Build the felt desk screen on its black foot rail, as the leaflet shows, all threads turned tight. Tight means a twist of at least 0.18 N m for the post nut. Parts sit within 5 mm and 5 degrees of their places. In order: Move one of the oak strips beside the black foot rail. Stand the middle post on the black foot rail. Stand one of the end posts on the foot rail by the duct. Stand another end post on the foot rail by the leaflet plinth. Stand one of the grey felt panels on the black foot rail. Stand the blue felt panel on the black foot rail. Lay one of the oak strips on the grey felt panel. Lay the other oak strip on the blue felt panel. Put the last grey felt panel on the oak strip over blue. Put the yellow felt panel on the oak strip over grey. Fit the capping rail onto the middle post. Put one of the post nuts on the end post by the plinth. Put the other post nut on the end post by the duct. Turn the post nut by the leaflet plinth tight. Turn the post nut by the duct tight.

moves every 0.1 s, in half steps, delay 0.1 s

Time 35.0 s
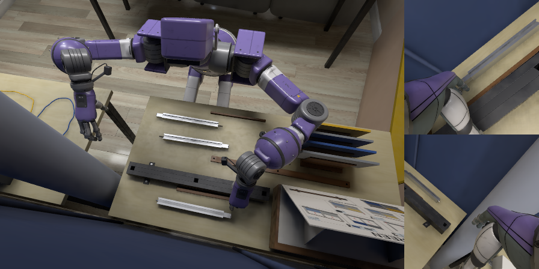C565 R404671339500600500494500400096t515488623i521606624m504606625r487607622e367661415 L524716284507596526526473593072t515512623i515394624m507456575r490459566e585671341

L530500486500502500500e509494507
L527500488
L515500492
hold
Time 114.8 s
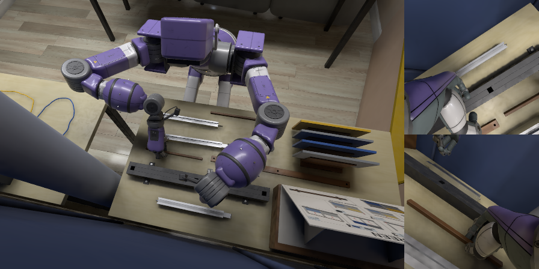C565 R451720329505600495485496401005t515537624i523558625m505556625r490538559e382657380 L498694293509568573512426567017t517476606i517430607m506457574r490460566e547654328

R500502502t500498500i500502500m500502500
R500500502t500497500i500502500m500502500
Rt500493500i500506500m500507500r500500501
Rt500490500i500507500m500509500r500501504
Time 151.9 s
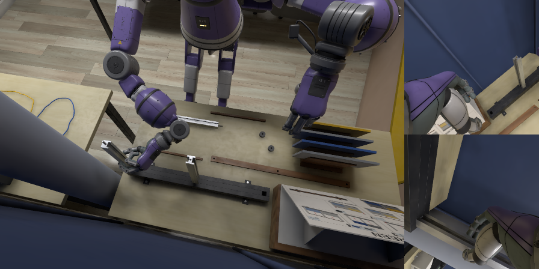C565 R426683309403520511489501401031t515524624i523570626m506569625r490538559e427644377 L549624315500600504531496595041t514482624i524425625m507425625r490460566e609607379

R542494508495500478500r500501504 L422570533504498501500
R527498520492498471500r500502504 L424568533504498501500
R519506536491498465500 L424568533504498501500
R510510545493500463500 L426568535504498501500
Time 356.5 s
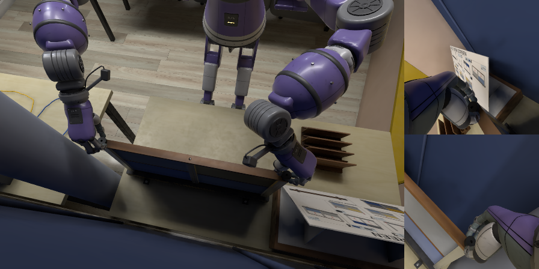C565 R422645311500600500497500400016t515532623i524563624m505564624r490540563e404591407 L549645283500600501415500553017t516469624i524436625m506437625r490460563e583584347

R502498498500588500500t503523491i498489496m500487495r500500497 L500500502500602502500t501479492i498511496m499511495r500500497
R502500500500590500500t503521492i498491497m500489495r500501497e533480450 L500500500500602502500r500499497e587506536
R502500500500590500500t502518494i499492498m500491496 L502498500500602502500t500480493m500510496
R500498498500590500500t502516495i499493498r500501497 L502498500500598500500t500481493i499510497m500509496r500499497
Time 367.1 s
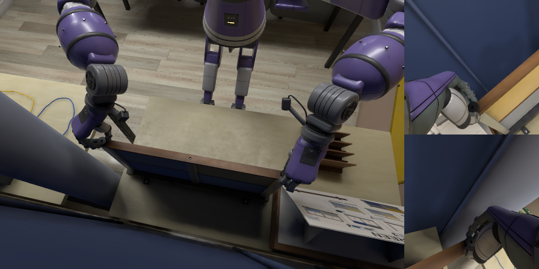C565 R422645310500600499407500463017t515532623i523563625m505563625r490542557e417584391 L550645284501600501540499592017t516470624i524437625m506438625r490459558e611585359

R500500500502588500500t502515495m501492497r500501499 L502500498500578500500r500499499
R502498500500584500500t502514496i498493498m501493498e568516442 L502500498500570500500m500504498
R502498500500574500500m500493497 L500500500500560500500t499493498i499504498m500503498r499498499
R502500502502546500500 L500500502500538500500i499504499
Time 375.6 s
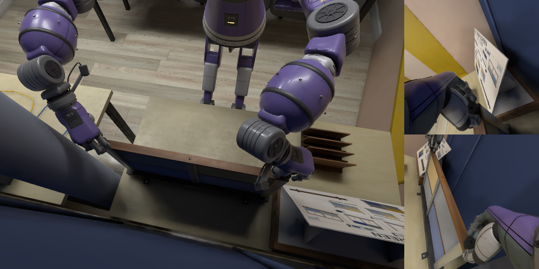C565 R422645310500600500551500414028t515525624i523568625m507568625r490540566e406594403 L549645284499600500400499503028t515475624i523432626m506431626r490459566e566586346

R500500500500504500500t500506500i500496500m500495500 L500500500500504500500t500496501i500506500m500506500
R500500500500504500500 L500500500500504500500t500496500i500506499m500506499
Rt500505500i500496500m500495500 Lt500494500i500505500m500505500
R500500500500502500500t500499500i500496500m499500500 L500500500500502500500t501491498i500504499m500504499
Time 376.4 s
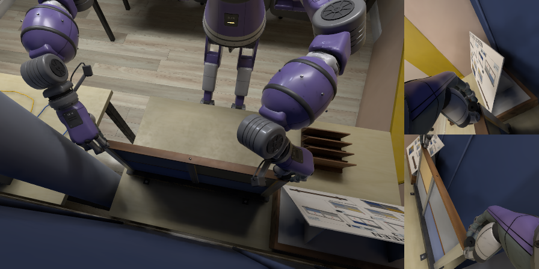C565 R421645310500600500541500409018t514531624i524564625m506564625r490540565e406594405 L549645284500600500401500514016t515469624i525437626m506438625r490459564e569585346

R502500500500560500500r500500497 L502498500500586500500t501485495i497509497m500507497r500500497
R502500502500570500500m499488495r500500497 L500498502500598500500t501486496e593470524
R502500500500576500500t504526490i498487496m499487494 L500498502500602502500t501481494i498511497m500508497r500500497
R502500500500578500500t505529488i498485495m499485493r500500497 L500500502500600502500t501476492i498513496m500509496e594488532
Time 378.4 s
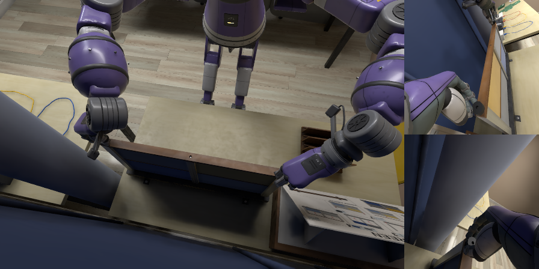C565 R422645310500600500407500537015t516533624i523560624m507565626r489543556e436587375 L550645282499600499591501541000t509454619i523441624m506443623r490457556e608594355

R500500500500498500500t502507498i499498499m499495498 L499500508504500498500t507500501i500505499m500502500r500500502
R500500500500494500500t500499500i500501500m501500500 L499502510504494498500t506511504i500497500m500494501r500502506
R500500502500478500500t500499500m501501500e485484512 L501502510502478498500t505519505i500491500m500489502r500503507
R500500502500462500500t500498500i500502500m501501500 L501502510502462498500t506521505i500490501m500489502r500501506
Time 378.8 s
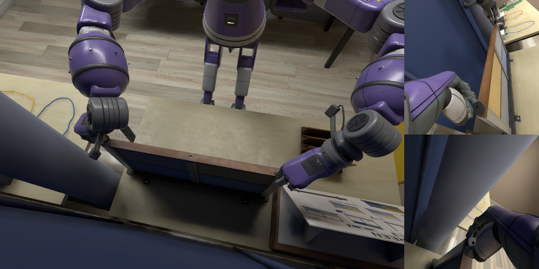C565 R422645310500600500406500533018t515532624i523561624m507567626r489543556e436587375 L550645282500600500590501544000t508456620i523440625m506441624r490458559e608594355

R500498504500448500500t500498500i500502500m500502500 L501504510502446498500t507524505r500501506
R500498504500438500500t500494500i500505500m500504499r500500501 L503506512502434498500t510525504i500497500r500500504
R500498504498434498500t500494500i500504501r500499505 L504508514502426500500t512527505e508456513
R500498504498432498500i500504501m499500500 L501508512502418500500t514525504e495456507
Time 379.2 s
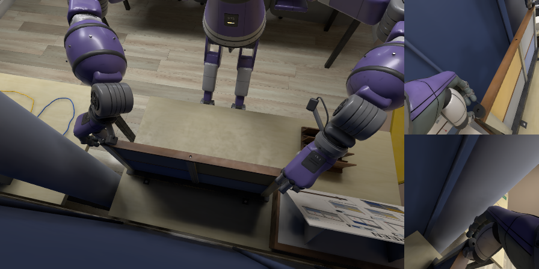C565 R422645310499600500400499494025t515528624i523565624m507570626r489543556e428583381 L550645283500600500565500576025t509472623i523431626m506432625r490460566e612589358

R498498502500434500500t500498500i500503501r501499505 L498500504500414500500t506506501e481472494
R498502500502436500500m499498500r501499505 L498502500500412498500t498493500
R500500498500440500500r501499505e463498542 L500500496500414498500t496489499
R500498500498450498500r500499504 L500498498500422498500t496491499
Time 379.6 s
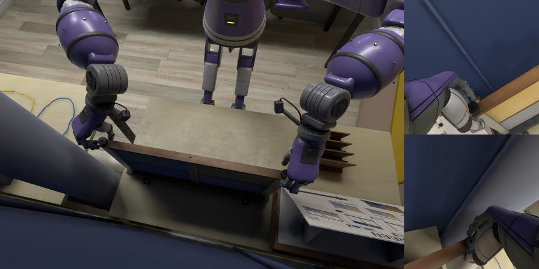C565 R422645310499600500414500448029t515524624i523568625m506569626r490541563e417581392 L550645284500600501509499600035t518482625i523431625m506432625r490460566e609583358

R500500502500468498500 L500500500498448500500
L498500500498478500500t499498500
L500500500
hold
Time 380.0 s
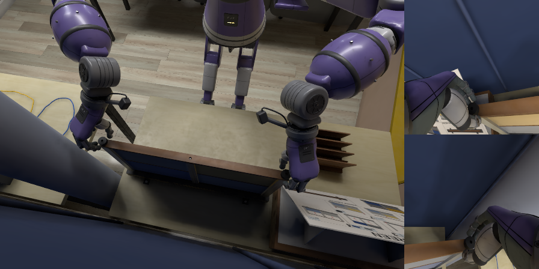C565 R422645310500600500426500432029t515524624i523568625m506569625r490540566e413581397 L549645284500600500478500598029t515476624i523431625m506432625r490460566e602581355

Rt500502500i500498500m500498500 Lt500498500i500501500m500503500
R498500500t500505500i500495500m500495500 Lt500495500i500504500m500505500
R500500500500502500500i500495500 Lt500495500m500505500
Rt500504500i500495500m500495500 L502500500500502500500t500495500i500504500m500505500
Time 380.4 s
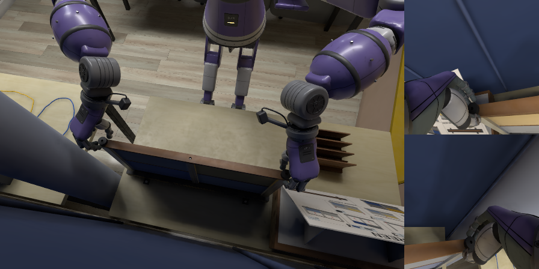C565 R422645310500600500426500433024t515527624i523566626m506566625r490540566e413581397 L549645284500600500478500598023t515473625i523433625m506435625r490460566e602581355

R500500498500502500500t500504500i500494500m500498500 Lt499500500i500504500m500506500
R500500500500502500500t500505499i500497499m500497499 L500500500500502500500i500504500m500500499
R500500500500502500500t502519494i499491497m500492496r500500498 L500500500500502500500t500500499i500505500
R500500500500502500500t503531487i498486494m499486493r500500497 Lt500497499i501500500m500502499
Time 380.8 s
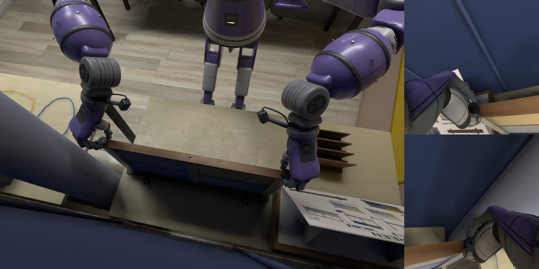C565 R422645310500600500425500434020t515529625i524563626m506564626r490540566e413581396 L550645284500600500480500598021t515473625i523437625m506438626r490460566e602581355

Rt504534484i497483493m499484492 L500500500500502500500t501485496i499505498m500509498r500500498
R500500500500502500500t504534485i497482493m499483492r500500497 L500500500500504500500t502476493i498509497m500513496r500500497
Rt503533485r500500497 Lt502474492i498511496m499513495
R500498500500502500500t502527489i498485495m500486494 Lt502474491i498512496m499513494r500500497
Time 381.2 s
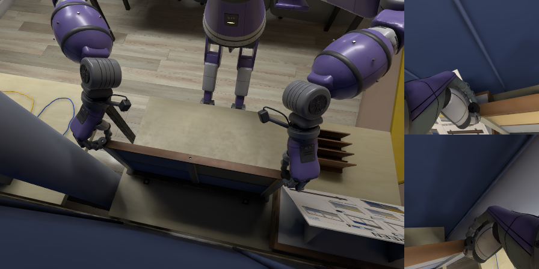C565 R422645310500600500424500435016t516532624i524562625m506563625r490540562e414582396 L550645284500600500482500598017t516471624i523438625m507439625r490460564e603581355

R500498500500502500500t501523491i498488496m500488495r500500497 L500500500500502500500t502474490i498513495r500500497
R500500500500502500500 Lt502474490
R500500500500504500500r500501497 L500500500500504500500r500500497
R500500500500512500500 L500500500500512500500
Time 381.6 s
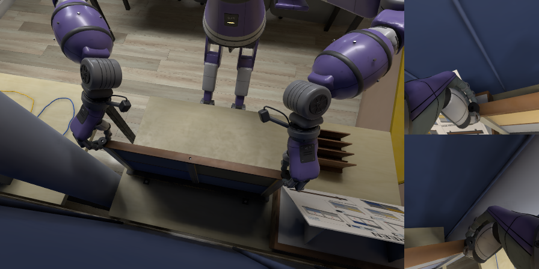C565 R422645310500600500423500436017t516531624i524562625m506563625r490541559e414581396 L550645284500600500483500599016t515470624i524438625m506439625r490460561e603581355

R500500500500522500500r500501498 L500500500500522500500t502475491i498512496r500499497
R500498500500530500500r500501499 L500500500500528500500
R500498500500530502500 L500500500500530500500
R500500500500530500500t504525491i497488496m499485494r500501499 L500500500500532500500t500474490i498513495m500513494r500499498
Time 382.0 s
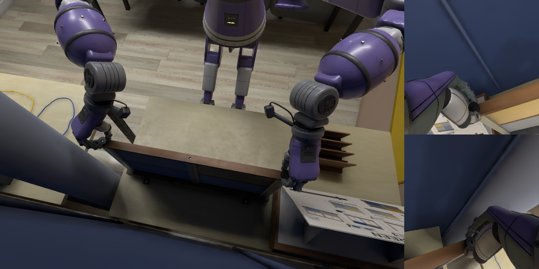C565 R422645310500600500413500450016t513531624i524561625m506564625r490542557e416581393 L550645284500600500499500600016t518470624i524438625m506440625r490459558e606582357

R500500502500530500500t506529489i497486495m499483493e522496477 L500500500500530500500t499470488i498515495m500514493
R500500502500520500500t508532486i497485494m499481491 L498498500500518500500t499467486i497517494m500515492
Rt510534485 L498498500500508500500t498465484i497517493m499516492r500499499
R498500502m499480491
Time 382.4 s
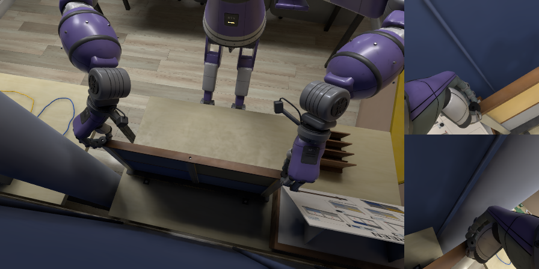C565 R422645310500600500406500465015t511532623i524559625m507564625r490543556e420581389 L550645284500600500516500599015t519470624i524438625m507441625r490458556e609583358

Rt511533485
R498500502500502500500 L498500500500502500500
R498500500500510500500 L500500500500510500500
R498500500502520500500 L500498500500520500500t497466485
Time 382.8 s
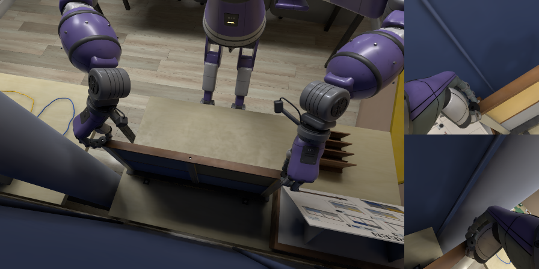C565 R422645310500600499406500466015t512532624i524559625m507564625r490543556e420581389 L550645284500600500518500598014t519469624i524439625m504442625r490457556e609583358

R500500502502526500500 L500500498500526500500
R500500502500526500500t511534484m498480490 L500500498500526500500
R498500502500518500500 L500498500500516500500
Lt495466485
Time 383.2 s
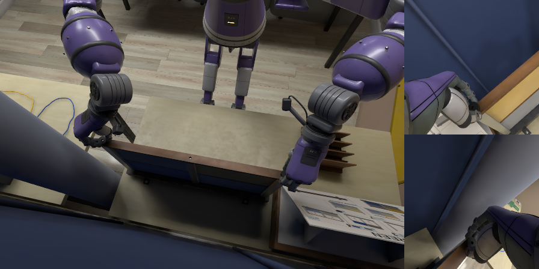C565 R422645310500600500402500482015t512532623i524559625m508565626r490543556e423582386 L550645284501600500534500594014t519470624i524439625m504442625r490457556e611585359

Rt513534484m496479489
Lt494466485m501515492
R500500502500502500500 L498500500500502500500
R500498502500510500500m501481491 L498500500500510500500e500494502
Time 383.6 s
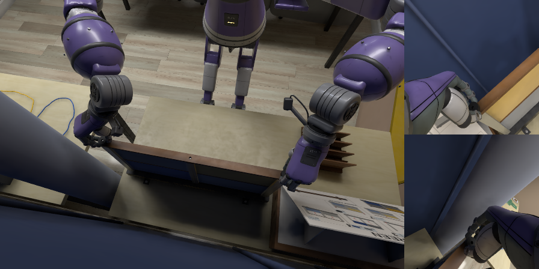C565 R422645310500600500401500484014t515532624i524560625m503562624r490543556e424582385 L550645284501600500535500594014t519470624i524439625m505442625r490457556e611585359

R498498502500520500500i496484493m503484493 L498500500500520500500t493466484
R498500500500526500500 L498498500500526500500
R500500500500526500500 L500500500500526502500
R500500502500518500500 L500500500500518502500
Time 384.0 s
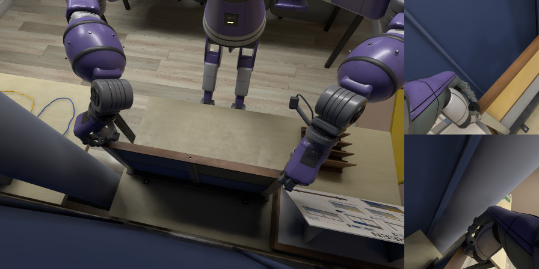C565 R422645310500600500400500497014t515532623i524560625m505563625r490543556e426583383 L550645284501600500547499588015t517470624i524439625m505441625r490457556e612585359

Rm501481491
hold
R500500500500502500500
R500500500 Lt493466484i497516494
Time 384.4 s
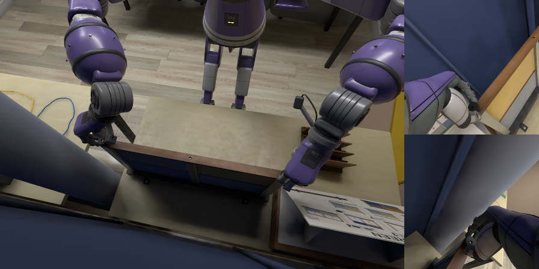C565 R422645310500600500400500502015t515532624i525561625m507563625r490543556e427583381 L550645284500600500552500585015t517470624i524439625m505441625r490457556e612587359

L498498500500502500500
R500500500500510500500 L498498500500510500500
R500500500500522500500e519500488 L500500500500520500500
R502500500500528500500 L500500500500528500500
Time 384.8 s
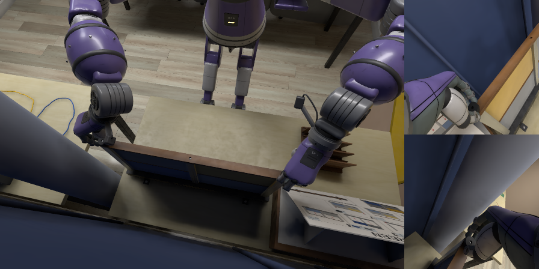C565 R422645310500600500400500507015t515532624i525561625m508563625r490543556e428583381 L549645284500600500556500583015t516470624i523439625m505440625r490457556e612587359

R502500500500526500500 L500500500500528500500
R500500502500518498500t512533484 L500500500500518500500
R500500502
hold
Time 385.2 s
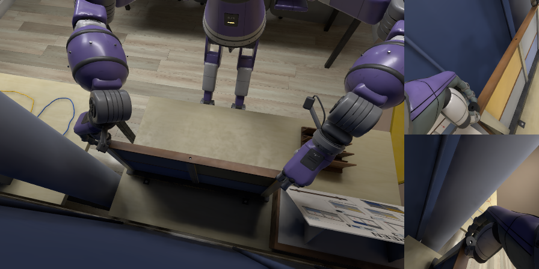C565 R422645310500600500402500521015t514532623i525561625m508564625r490543556e432584378 L550645284500600500567500574015t516470624i523438625m505441625r490457556e612590359

Lt493467485m500517491
Rt511527489i496485494m498483492 Lt497473489i498513495m500514493
R500500500500500500500t504511497i498494498m499493498 L500500500500498500500t497489497i499505499m500505498
R500500500500494500500t500499500i500501500m500501500 L500500500500494500500t500501500i500499500m500499500
R500500502500480500500t500499500 L500500500500480500500
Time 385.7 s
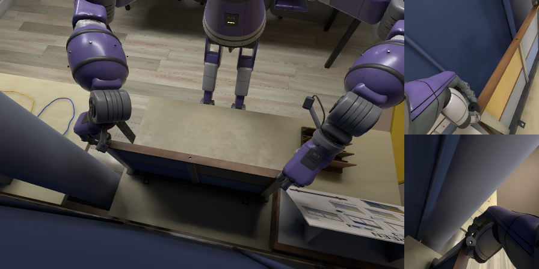C565 R422645310500600500402500521017t513531624i525561625m508564625r490543556e432584378 L550645284500600500566500575016t517471624i523438625m505441625r490457556e612590359

R500500502500462500500t501499500i500502500m501502500 L498500502500462500500t499501500i500498500m500498500
R498500502500440500500t501498500i500502500m501502500e454482541 L498500502500442500500t499501500i500498500m500498500e490464501
R498500500500422500500t500495500i499505500m500505500r500500501 L498500500500426500500t500504500i500495500m500494500r500500501
R498500502500416500500t500494500i499505500r500499505 L498498500500418500500t500504500i500494500m501492500r500501505
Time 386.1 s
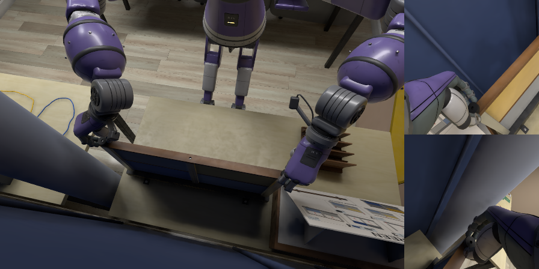C565 R422645310499600500401499487022t514529624i525564625m508567626r490543556e426582383 L550645284500600500539500592021t516473625i524435625m505438625r490457556e612586359

R498500502500422500500t501496500m498502500r500497506e446494558 L498500498500418500500i500496500m501494500
R500498500500448498500t501499500m499499500r500497507 L500500498500444500500t499500500i500499500r500501505
R502500500500478498500r500499505 L500498498500476500500r500501505
Rm499499500r500500504 Lr500501505
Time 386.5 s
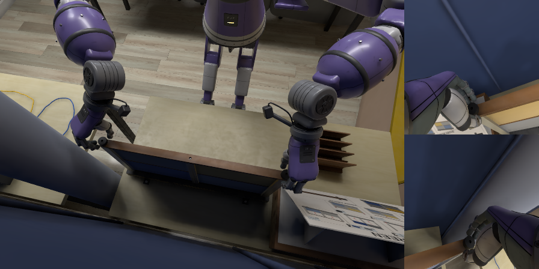C565 R422645311500600500417500444030t515524624i524569625m507569626r490540563e416581394 L549645284500600500493500600030t516476625i524431625m506431625r490458561e605581356

Ri499500500 Lr500501504
Ri499498500m499498500 Lt500497500i500501500m500502500
R498500498t500504501i500495500m500494500r500500501 L500502502t500494500i500505500m500505500
R500500498500502500500 L502502502
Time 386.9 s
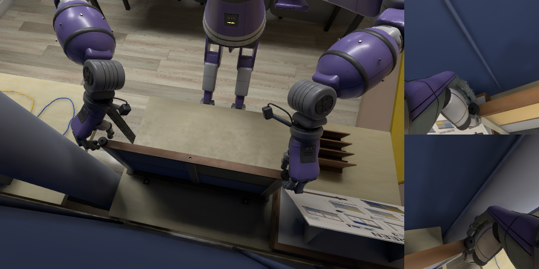C565 R422645310500600500417500444028t515525624i524568625m506568626r490540566e415581394 L549645284500600500492500600027t515474625i524432625m506432625r490459566e605581356

R502500498t500504500i500495500m500494500 L502500500500502500500t500495500i500505500m500505500
R502500498500502500500t500506500i500495500m500497500 L502500500t499500500i500505500m500505500
R502500500500502500500i499500500m500500499 L502500500500502500500i500505500m501500500
R502500500500502500500t501511497i499495498m500494497r500500499 Lt500497499i500501500m500501499
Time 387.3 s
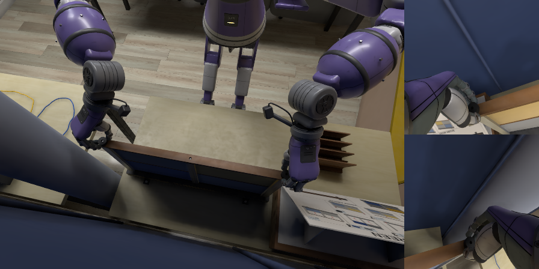C565 R422645310500600500417500445020t514529625i524563626m506563626r490540566e416581394 L550645284500600500493500600020t515472625i524437626m506437626r490459566e605581356

R500500500500502500500t503524491i498489496m500488494r500500497 L500500500500502500500t501485496i499504498m500505497r500500499
R500500500500502500500t505534484i497481493m499481491 Lt502473491i498510496m499512495r500500497
R500500500500502500500r500500497 L500500500500502500500t502475491
R500500500500502500500t505533485i497481493m499481492r500500497 L502500500500502500500t502474491i498513496m500513495r500500497
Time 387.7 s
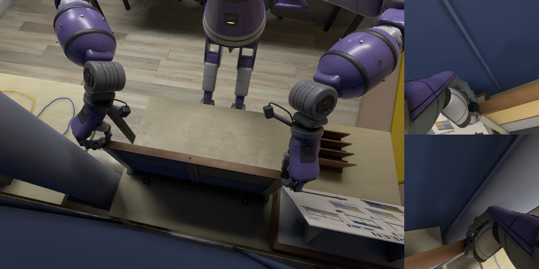C565 R422645310500600500416500446016t514532624i524564625m506563625r490540563e416581393 L549645284500600500495500600017t516469624i524438625m506437625r490459564e605581356

L502500500500502500500r500500497
R500498500500502500500r500500497 L500500500500502500500t502473489i498514495m500514494
R500500500500504500500 L500500500500502500500i498513495r500500497
Rt505534484r500501497 L500500498500504500500t501475490i498512495m499513494r500499497
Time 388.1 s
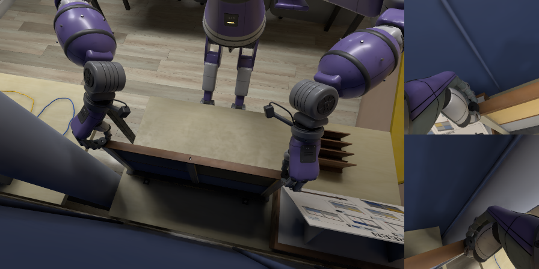C565 R422645310500600500415500447016t514531624i524563625m507562625r490540560e416581393 L550645284500600500496500600016t516469624i524438625m507437625r490459561e606581357

R502500500500512500500 L502500498500512500500i498512496
R502500500500522500500 L502500500500522500500r500499497
R502500500500530500500m498482491r500501498 L502500500500528500500
R500500500500532500500 L500500500500530500500t500471488i497514495m499514494r500499498e513502507
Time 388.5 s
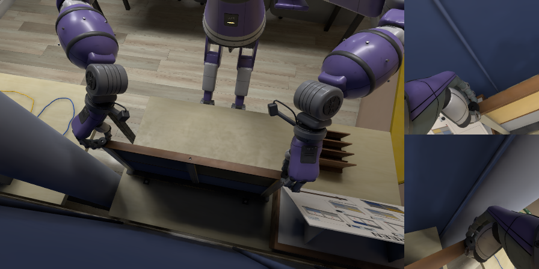C565 R422645310500600500410500457016t512532624i524562625m507563626r490541558e418581391 L550645284500600500507500600016t518469624i524438625m506437625r490458557e607582357

R500500500502530500500t509534484m498481490 L500500500500532500500t499468486i497516494m499515494
R500500502502530500500t511533484r500501499 L500498500500530500500t499465484i497518493m499515493
R500498502500522500500 L500498500500522500500t498465484
Rt514534485m502481491 Lt496465484
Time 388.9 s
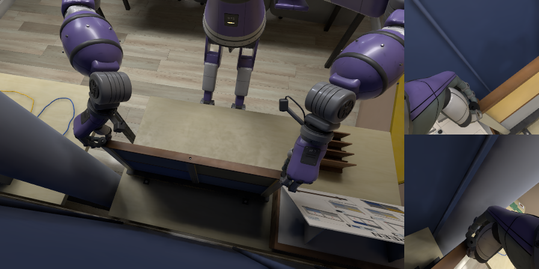C565 R422645310500600500403500477014t509533623i524562625m503561625r490542556e422582387 L550645284500600500528500596014t521468624i523438625m505440624r490457556e610583359

Lt495466484
hold
Rt511532485i496481492m500483492 Lt494466484
hold
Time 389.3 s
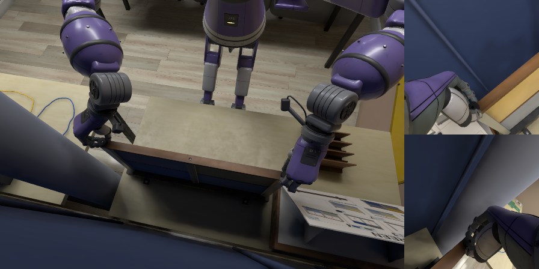C565 R422645310500600500402500479014t512533624i525563625m507561625r490543556e422582386 L550645284500600500530500595014t521468624i524437625m505439625r490457556e610584359

Lt493466484
R502498498500508500500 L498500500500510500500
R502498498500520500500t511533484i495480492 L500500500500520500500
R502498498500526500500e522500481 L500500502500526500500t492467484
R504498498500526500500 L500500502500526500500
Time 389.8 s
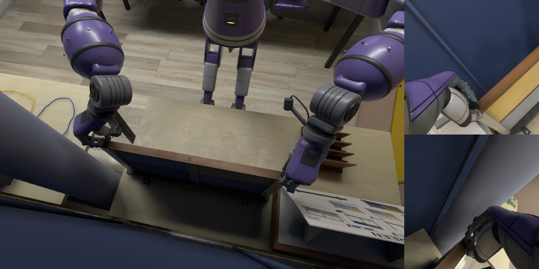C565 R422645310500600500401500488014t511533623i525563625m508561625r490543556e424582385 L550645283500600500538500593014t521468624i524437625m505439625r490457556e611584359

R502498500500518500500t514533484 L500500502500520500500
R502500500 Lt490467484
hold
Rt517533484m497482491
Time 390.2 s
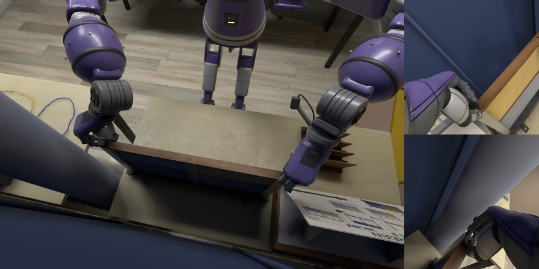C565 R422645310500600500400500497014t510533623i525563625m508561625r490543556e427582382 L550645284501600500547500588014t521468624i524437625m505439625r490457556e612585359

hold
R502498500500510500500 L500500500500510500500t489467484
R500498500500522500500t518533484i495479492m500486493 L500500500500522500500
R502498500500528500500 L500500500500528500500
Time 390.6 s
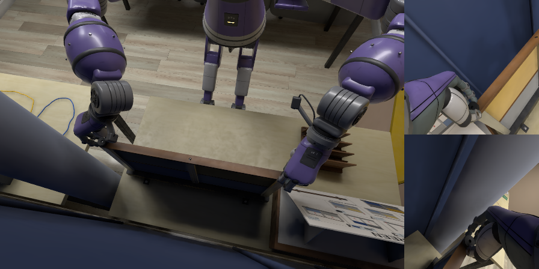C565 R422645310500600500400500501013t510533623i525563625m504558624r490543556e427582382 L550645284501600500551500586014t520468624i524437625m505439625r490457556e612586359

R502498500500528500500 L500500500500526500500
R500500500500520500500i495477490m501487493 L500500502500518500500t488467484
L500498502500510500500
Rt508533484i496478491 L502498500
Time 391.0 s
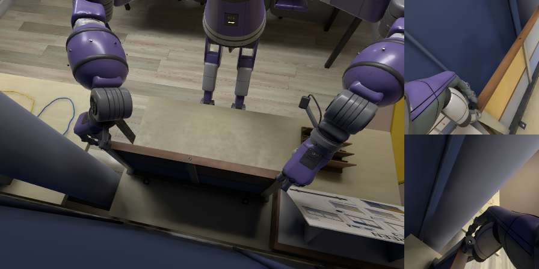C565 R422645310500600500401500516014t519532624i523564626m504560625r490543556e431584379 L549645284501600500563500578014t519467624i524439625m504438625r490457556e612588359

R500500502i498479492
hold
R500500502500510500500t506533485i496478491
R500500500500522500500 Li497515493m501517492
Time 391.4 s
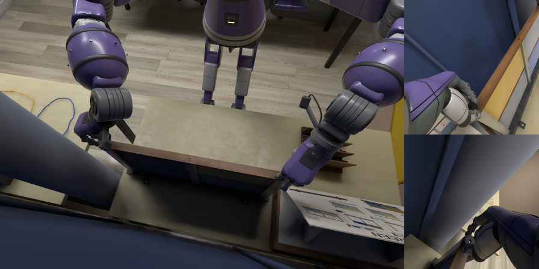C565 R422645310500600500401500517014t520533624i526563625m505560625r490543556e431584379 L549645284500600500563500577013t518467624i524440625m504437625r490457556e612588359

R500500500500528500500t504532485
R500500502500528500500
R500500502500518500500
hold
